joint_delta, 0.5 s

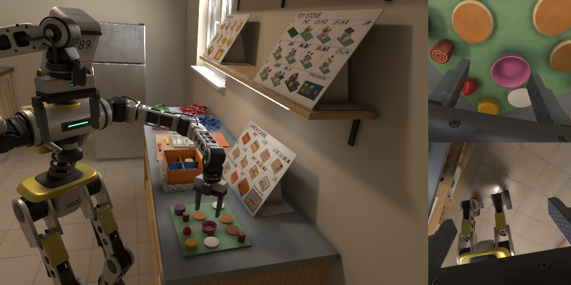R joints 153 27 -129 75 141 -103 34, 422 -198 452, 0 0 -100, 0 -100 0, 110. L joints 78 35 -81 72 -94 84 136, 547 199 77, 1 -13 -99, 98 18 -1, 70. Torso joints 390. Base. Camera 1041 -544 697, -51 78 -37, 82 57 7

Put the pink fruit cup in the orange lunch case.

L500441500418495487476500 B500500500
